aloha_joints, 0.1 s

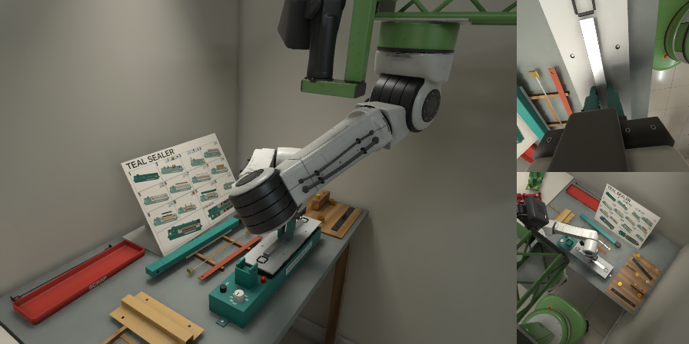R joints -70 69 115 130 -58 -86 24, 581 -3 85, 0 0 -100, -100 0 0, 18. Torso joints 481. Base. Camera 208 762 617, 49 -79 -37, -84 -54 3
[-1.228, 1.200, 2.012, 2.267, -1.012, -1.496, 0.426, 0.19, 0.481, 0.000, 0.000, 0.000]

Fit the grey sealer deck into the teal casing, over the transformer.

[-1.228, 1.193, 2.024, 2.259, -0.998, -1.490, 0.427, 0.00, 0.482, 0.000, 0.000, 0.000]
